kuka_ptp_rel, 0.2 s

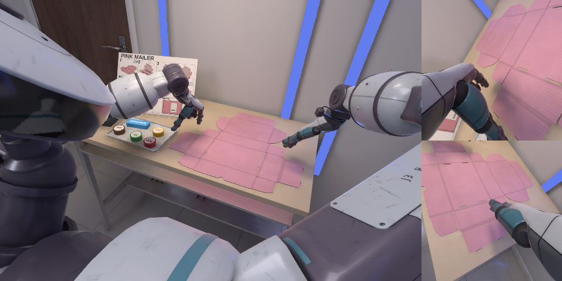R joints -31 138 42 80 128 -55 -19, 809 -326 894, -36 -15 -92, 71 60 -38, 35, tips 73 128 91, 38 177 120, 6 190 126. L joints 97 37 -57 91 49 -84 16, 861 188 873, -7 27 -96, -91 38 17, 85, tips 21 14 152, 21 -129 153, 8 -55 93. Torso joints 353. Base. Camera 43 -250 1445, 76 30 -58, 39 -92 4

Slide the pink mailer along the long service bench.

R: PTP_REL {A1 -0.62, A2 0.34, A3 0.24, A4 -0.50, A5 0.21, A6 0.14, A7 -0.32}
L: PTP_REL {A1 -0.05, A2 0.24, A3 0.10, A4 0.40, A5 0.05, A6 -0.05, A7 0.12}
L: GRIP(85.6)
